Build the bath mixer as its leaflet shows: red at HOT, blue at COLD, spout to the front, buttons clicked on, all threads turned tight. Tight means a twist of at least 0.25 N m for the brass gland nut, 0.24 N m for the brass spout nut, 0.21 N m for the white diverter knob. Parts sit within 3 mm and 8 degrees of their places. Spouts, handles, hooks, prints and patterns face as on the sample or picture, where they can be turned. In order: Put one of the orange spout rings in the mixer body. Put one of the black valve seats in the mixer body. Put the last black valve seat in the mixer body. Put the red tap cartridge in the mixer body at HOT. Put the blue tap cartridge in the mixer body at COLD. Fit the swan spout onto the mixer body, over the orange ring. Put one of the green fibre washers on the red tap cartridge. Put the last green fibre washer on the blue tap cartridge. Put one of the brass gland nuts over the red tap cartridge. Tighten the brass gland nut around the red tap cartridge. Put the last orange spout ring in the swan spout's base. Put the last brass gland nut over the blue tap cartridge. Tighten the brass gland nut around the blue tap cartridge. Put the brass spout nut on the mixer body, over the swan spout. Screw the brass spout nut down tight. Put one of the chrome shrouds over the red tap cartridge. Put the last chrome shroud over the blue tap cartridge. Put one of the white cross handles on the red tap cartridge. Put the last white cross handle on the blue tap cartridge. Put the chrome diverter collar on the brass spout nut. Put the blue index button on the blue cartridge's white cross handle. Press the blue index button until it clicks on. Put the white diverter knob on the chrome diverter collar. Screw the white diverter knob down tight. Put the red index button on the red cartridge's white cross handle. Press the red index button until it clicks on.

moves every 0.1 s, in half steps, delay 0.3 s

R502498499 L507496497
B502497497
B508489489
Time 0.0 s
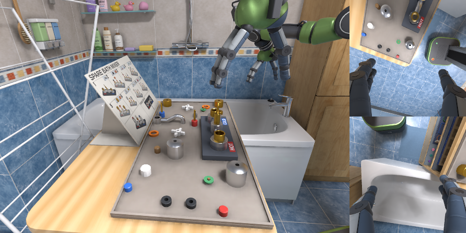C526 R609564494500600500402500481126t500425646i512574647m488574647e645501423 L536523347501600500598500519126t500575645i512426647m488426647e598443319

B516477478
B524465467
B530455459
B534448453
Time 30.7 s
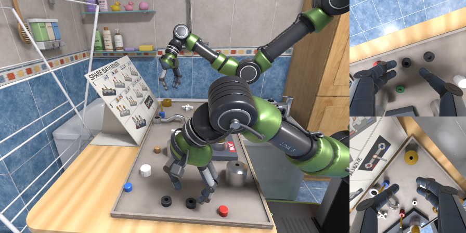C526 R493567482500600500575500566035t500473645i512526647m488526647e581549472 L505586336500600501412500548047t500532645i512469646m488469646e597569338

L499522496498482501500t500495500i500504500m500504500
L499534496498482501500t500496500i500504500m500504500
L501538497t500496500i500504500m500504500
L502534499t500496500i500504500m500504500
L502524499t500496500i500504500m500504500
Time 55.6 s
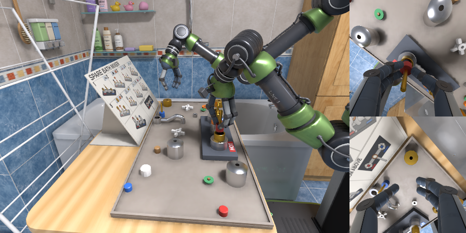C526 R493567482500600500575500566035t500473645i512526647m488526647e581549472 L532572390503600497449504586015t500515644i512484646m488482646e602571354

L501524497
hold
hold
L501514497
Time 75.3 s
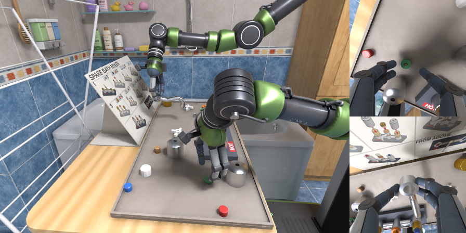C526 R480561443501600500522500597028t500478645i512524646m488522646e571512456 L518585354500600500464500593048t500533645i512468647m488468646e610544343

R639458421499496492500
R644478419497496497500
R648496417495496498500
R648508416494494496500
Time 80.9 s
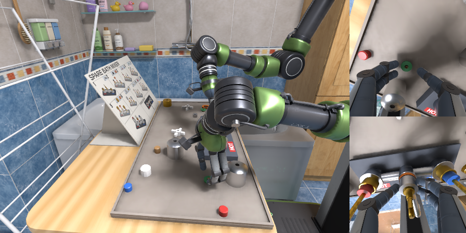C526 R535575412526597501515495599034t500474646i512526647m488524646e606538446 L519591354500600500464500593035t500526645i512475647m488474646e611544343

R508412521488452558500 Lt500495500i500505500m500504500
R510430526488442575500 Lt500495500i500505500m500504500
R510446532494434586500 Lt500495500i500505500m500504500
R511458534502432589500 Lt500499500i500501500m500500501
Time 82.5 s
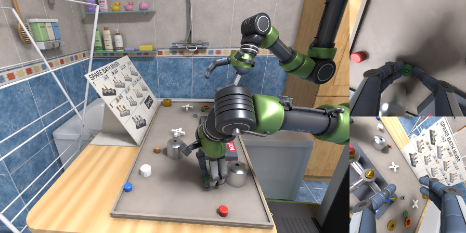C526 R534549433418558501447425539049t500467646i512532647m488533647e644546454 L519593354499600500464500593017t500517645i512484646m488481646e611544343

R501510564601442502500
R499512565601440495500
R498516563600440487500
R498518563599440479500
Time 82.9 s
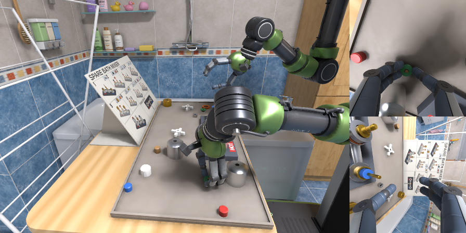C526 R534549442414551503450416479049t500467646i512532647m488533647e648546455 L519593354499600500464500593017t500517645i512484646m488481646e611544343

R498522561594438470500
R497524559589436459500
R496526557581434449500
R496528555573432440500
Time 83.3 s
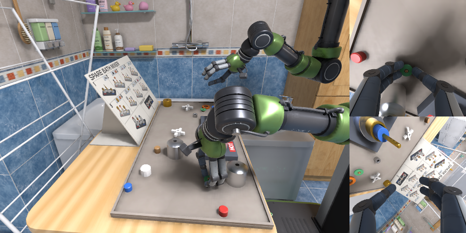C526 R533552451416554503461444427049t500467646i512532647m488533647e650546455 L519593354499600500464500593017t500517645i512484646m488481646e611544343

R497532553561430431500
R495536549552430424500
R494540545540426420500
R493546543532424417500
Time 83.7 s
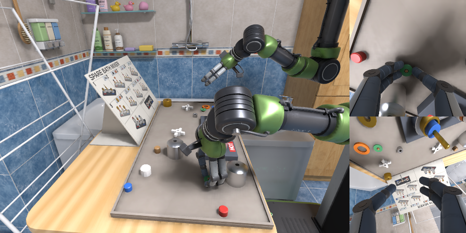C526 R532556460432573503484488402049t500467646i512532647m488533647e645546454 L519593354499600500464500593017t500517645i512484646m488481646e611544343

R493558543523418420500
R493572543516416425500
R495588538510422443500
R499598530506432459500
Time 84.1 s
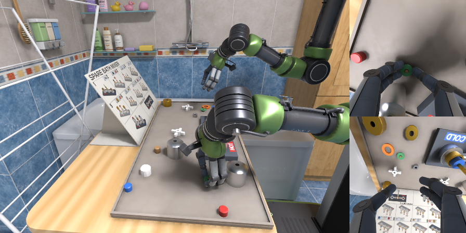C526 R532564467467594501522509403049t500467646i512532647m488533647e632545453 L519593354499600500464500593017t500517645i512484646m488481646e612544343

R502594521502454478500
R502576510
R503550503
R503526501
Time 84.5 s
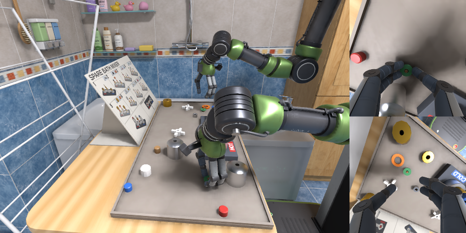C526 R531577472498600500560501420049t500467646i512532647m488533647e627544454 L519593354499600500464500593017t500517645i512484646m488481646e612544343

hold
hold
Lt500495499i500505499m500505498
hold
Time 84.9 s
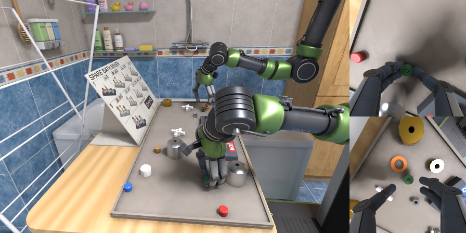C526 R532585473500600500566499424049t500467646i512532647m488533647e628545454 L519593354499600500464500593017t500517645i512484646m488481646e612544343

L503494501
L503472503500502500500
L505442509500504500500
L514410531500510500500
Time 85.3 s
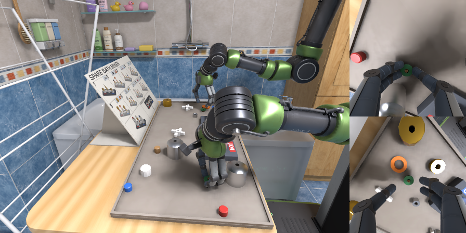C526 R532585473500600500565500424049t500467646i512532647m488533647e628545454 L519593354499600500464500593017t500517645i512484646m488482646e612544343

L524384557500518500500
L536372587500524500500
L543368606500528500500
L550372620499532498500
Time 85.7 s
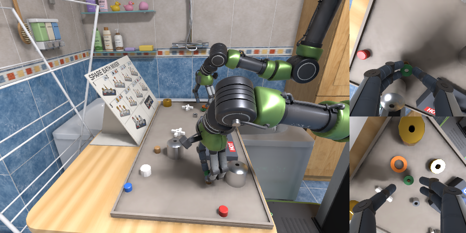C526 R532585473500600500565500424049t500467646i512532647m488533647e628545454 L520585356499600500466499594017t500517645i512484647m488482646e611544343

L552378626499534498500
L553394621499532498500
L546414609502530499500
L535450581502522499500
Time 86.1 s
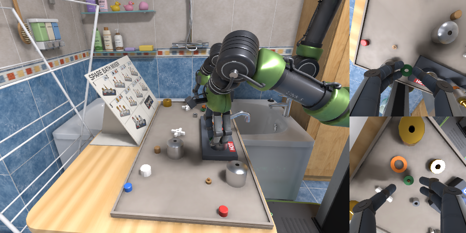C526 R532585473500600500565500424049t500467646i512532647m488533647e628545454 L526565372499600500480500598017t500517645i512484647m488482646e608543347

L525480553502516499500
L514500527
hold
hold
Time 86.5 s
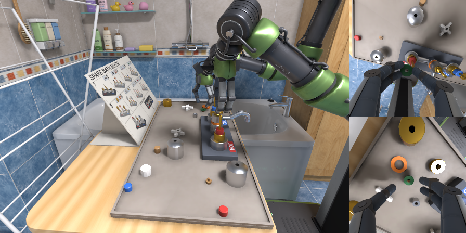C526 R532585473500600500565500424049t500467646i512532647m488533647e628545454 L532553387499600500495500600017t500517645i512484647m488482646e605542351

L503500501
hold
hold
hold
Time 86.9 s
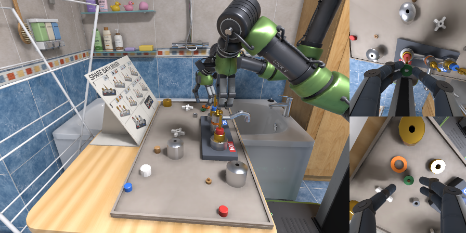C526 R532585473500600500565500424049t500467646i512532647m488533647e628545454 L533554390500600500498500600017t500517645i512484647m488482646e605542351

L499506498501500504500
L499514498503500507500
L499524498503500507500
L501528497503500507500
L502528499
L502528499
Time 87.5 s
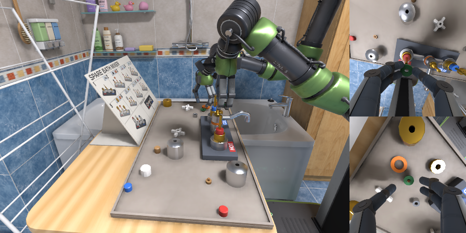C526 R532585473500600500565500424049t500467646i512532647m488533647e628545454 L533555390498600501498499600017t500517645i512484647m488482646e607543351

L502526499
L502524499
L502516499
L502510499
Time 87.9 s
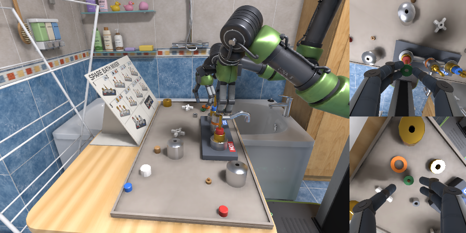C526 R532585473500600500565500424049t500467646i512532647m488533647e628545454 L533559390495600502498498600017t500517645i512484647m488482646e610543350

hold
hold
hold
hold
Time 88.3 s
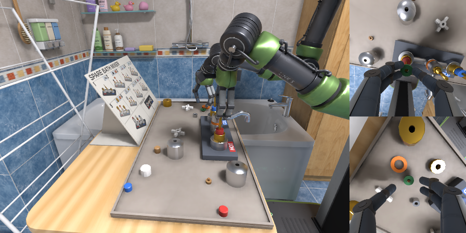C526 R532585473500600500565500424049t500467646i512532647m488533647e628545454 L533562390495600502498498600017t500517645i512484647m488482646e611544349

L502512499
L502524499
L502536499
L502540499
L502542499
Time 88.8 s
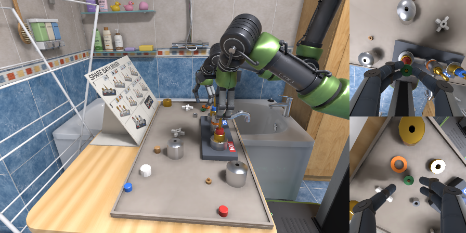C526 R532585473500600500565500424049t500467646i512532647m488533647e628545454 L533563390495600502498498600017t500517645i512484647m488482646e611544349

L502542499
L502536499
L502528499
hold
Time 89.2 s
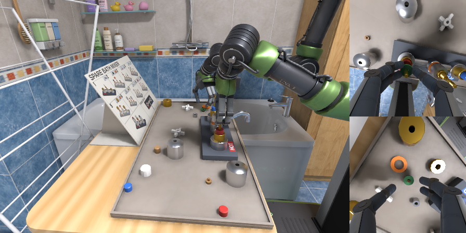C526 R532585473500600500565500424049t500467646i512532647m488533647e628545454 L533569390495600502498498600017t500517645i512484647m488482646e614544349

hold
hold
hold
R502512499503498501500t500505500i500496500m500496500 Lt500496499i500504499m500503500
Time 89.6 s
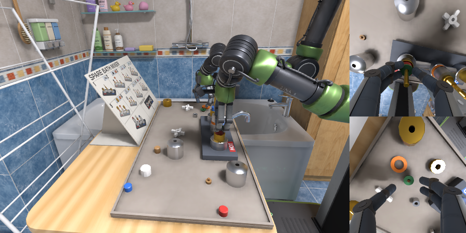C526 R532585473500600500565500424049t500467646i512532647m488533647e628545454 L533573390495600502498498600017t500517645i512484647m488482646e615544348

R502524499i500495500m500495500 Lt500499500i500501500m500501500
R502536499t500505500i500495500m500495500 Lt500501500i500499500m500499500
R502540499t500506500i500495500m500495500 L502494499t500502500i500498500m500498500
R502534499t500506500i500495500m500495500 L502474499t500503500i500497500m500497500
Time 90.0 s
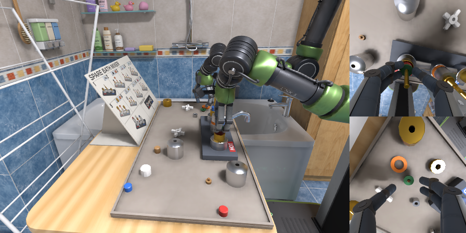C526 R532586473500600500566500425045t500469646i512530647m488531647e629545454 L533574390495600502498498600018t500517645i512484647m488482646e615544348

R502526499t500506500i500495500m500495500 L503444497t500504500i500496500m500496500
Rt500506500i500495500m500495500 L506408487500496500500t500512500i500487500m500488500
Rt500506500i500495500m500495500 L513384472500490500500t500519500i500480500m500480500
R502502499t500506500i500495500m500495500 L527384436501480502500t500522499i500477499m500478500
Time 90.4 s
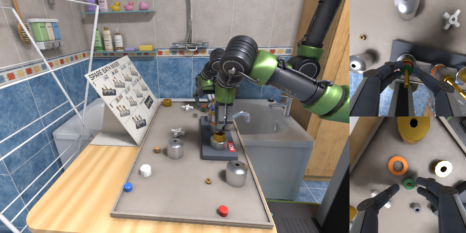C526 R532592473500600501566501425032t500476646i512524647m488525647e629545454 L533572390495600502498498600023t500520646i512481647m488479646e614544349

Rt500506500i500495500m500495500 L543400400502472506500i500484499m500486500
Rt500501500i500499500m500498500 L556432367502466506500t500508500m500493500
Rt500504498i500497499m500498499 L564462349501462504500t500503500
Rt500507497i500495498m500495498 L565490340500460500500
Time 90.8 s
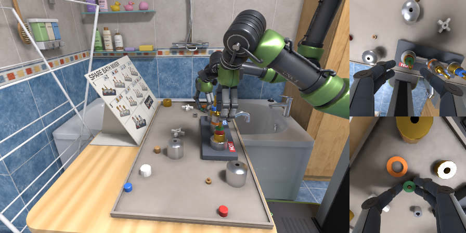C526 R531593473500600501566501425021t500482646i512519647m488520647e630545454 L534556385494600502492497600064t500541645i512460647m488459647e612544348

Rt500508497 L565512340499460496500
Ri500494498 L563532341498460494500
L562548348498460494500
L554558372498464490500
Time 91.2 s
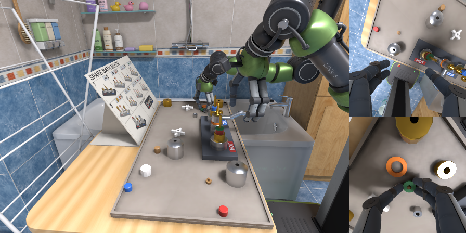C526 R532593473500600501566501425019t500483645i512519647m488519647e630545454 L543550362492600502473496596074t500546645i512455646m488455647e624546344

L542562403498470488500
L528558438498480488500
L515550466
L507534484
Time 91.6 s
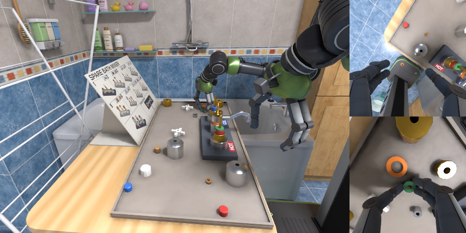C526 R532593473500600501566501425019t500483645i512519647m488519646e629545454 L552556340495600501454497589074t500546645i512455646m488455647e634546345

L504520494499498498500
hold
hold
hold
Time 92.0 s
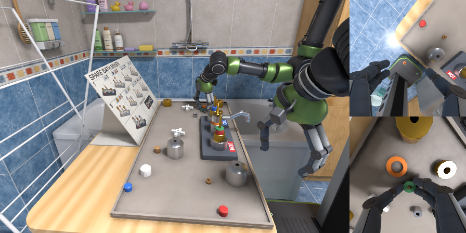C526 R532593473500600501566501425019t500483645i512519647m488519646e629545454 L554564334500600500448500586074t500546645i512455646m488455647e637546346

hold
R502476499
R503450497
R504416483500498500500
R505394468500494500500
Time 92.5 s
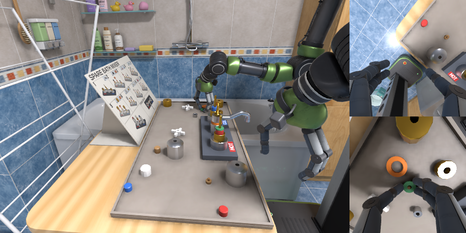C526 R532593473500600501566501425019t500483645i512519647m488519646e629545454 L554564334500600500448500586074t500546645i512455646m488455647e637546346

R508382443500492500500
R511378423500490500500
R516384402499488498500
R517392388499486498500
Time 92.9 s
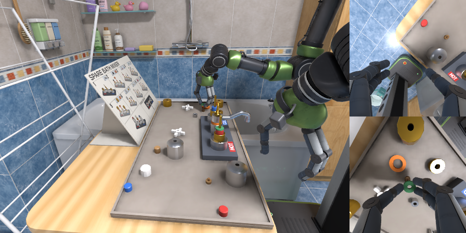C526 R532581470499600501567501426019t500483645i512519647m488519646e628545454 L554564334500600500448500586074t500546645i512455646m488455647e637546346

R518402380499484498500
R518412375499484498500
R517426382498486501500
R516444395498488501500
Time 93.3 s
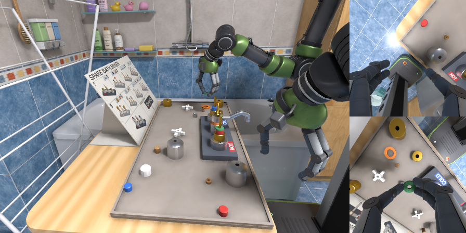C526 R534564456500600501572501430019t500483645i512519647m488519646e624544451 L554564334500600500448500586074t500546645i512455646m488455647e637546346

R514472424498490501500
R509496451
R506508476499496498500
hold
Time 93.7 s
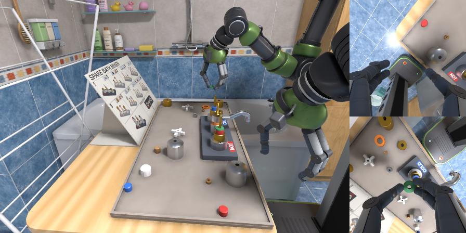C526 R536553439499600501577501436019t500483645i512519647m488519646e620543447 L554565334500600500448500586074t500546645i512455646m488455647e637546346

hold
hold
hold
hold
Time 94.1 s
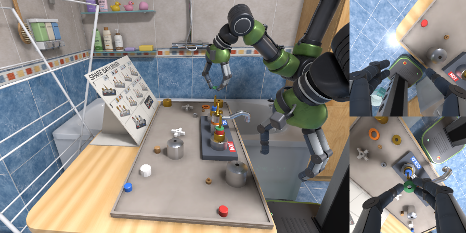C526 R537554434500600501578501438019t500483645i512519647m488519646e621543446 L554564334500600500448500586074t500546645i512455646m488455647e637546346

hold
R504506505
R505514509501500502500
R505524509
R505528509
R502528506501500502500
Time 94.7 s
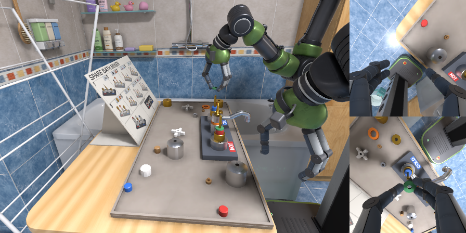C526 R537555434500600501578500438019t500483645i512519647m488519646e621543446 L554565334500600500448500586074t500546645i512455646m488455647e637546346

R501526504
R503526503
R503524501
hold
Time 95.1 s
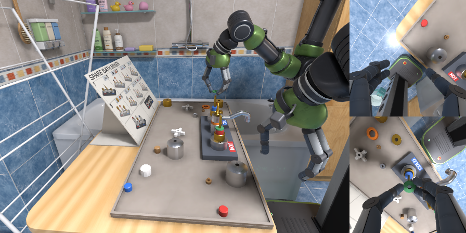C526 R537559435499600501578501438019t500483645i512519647m488519646e624544447 L554564334500600500448500586074t500546645i512455646m488455647e637546346

hold
hold
hold
R503500501
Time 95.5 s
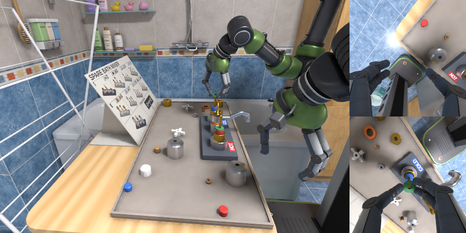C526 R537562435499600501578501438019t500483645i512519647m488519646e625544448 L554564334500600500448500586074t500546645i512455646m488455647e637546346

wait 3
R503512501
R503526501
R503538501
R503542501
R501544502
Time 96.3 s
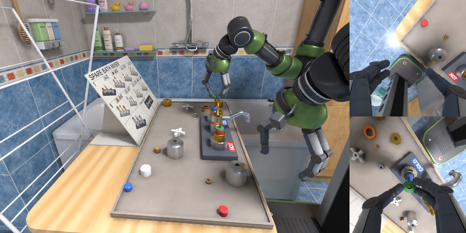C526 R537563435499600501578502438019t500483645i512519647m488519646e626544448 L554564334500600500448500586074t500546645i512455646m488455647e637546346

R503542501
R501536502
R502526499t500506498m500494498
R502516499
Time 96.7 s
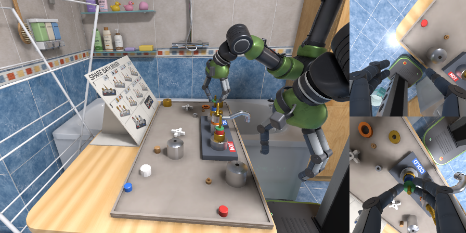C526 R537569436499600501578501438019t500483645i512519647m488519646e629545449 L554564334500600500448500586074t500546645i512455646m488455647e637546346

hold
R503502501
hold
hold
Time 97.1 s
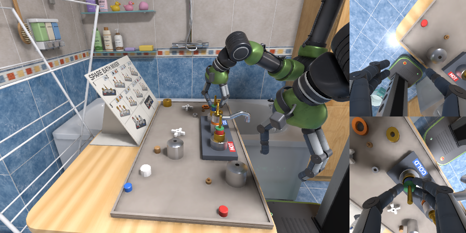C526 R537574436499600501578501438019t500483645i512519646m488519646e630545449 L554564334500600500448500586074t500546645i512455646m488455647e637546346

Rt500503499i500497499m500497499
Rt500501500i500500501m500499500
R503498501t500499500i500502500m500502500
Rt500497500i500503500m500503500
Rt500496500i500504500m500504500
Rt500490500i500508500m500508500
Rt500484500i500515500m500515500
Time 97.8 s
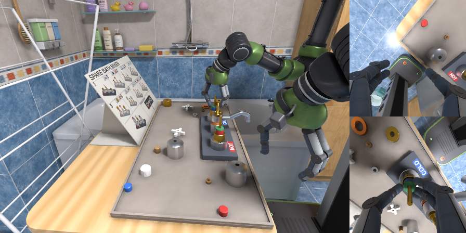C526 R537574436499600501578501438022t500481646i512520647m488521646e630545449 L554565334500600500448500586074t500546645i512455646m488455647e637546346

Rt500482500i500516500m500517500
Rm500511500
hold
Rm500502500
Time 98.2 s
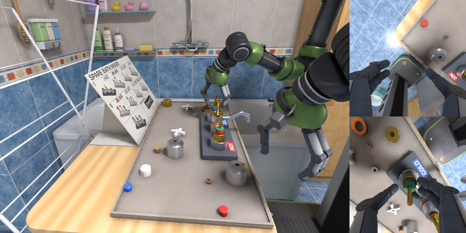C526 R537574436499600501578501438051t500466646i512533647m488534647e630545449 L554564334500600500448500586074t500546645i512455646m488455647e637546346

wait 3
R502486499
R502462499
R499426503
R494392511500504500500
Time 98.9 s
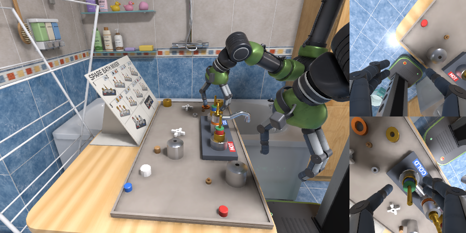C526 R537573436499600501578501438063t500460646i512539647m488539647e630545449 L554564334500600500448500586074t500546645i512455646m488455647e637546346

R477378530500510500500
R454382558500516500500
R430410585499524498500
R411446609499528498500
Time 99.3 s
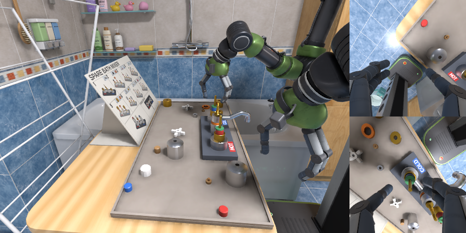C526 R536560437499600501577502437063t500460646i512539647m488539647e624544447 L554564334500600500448500586074t500546645i512455646m488455647e637546346

R401484622499530498500
R397514627500530500500
R397536627501530502500
R398552625501528502500
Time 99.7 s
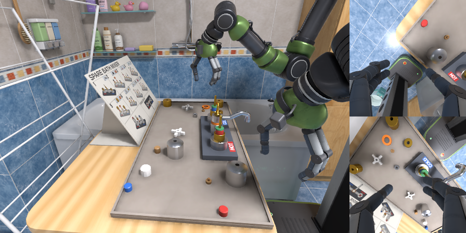C526 R524550451500600501568500427063t500460646i512539647m488539647e609539448 L554565334500600500448500586074t500546645i512455646m488455647e637546346

R399562622501528502500
R402572619499528503500
R403580616499528503500
R406588613499528503500
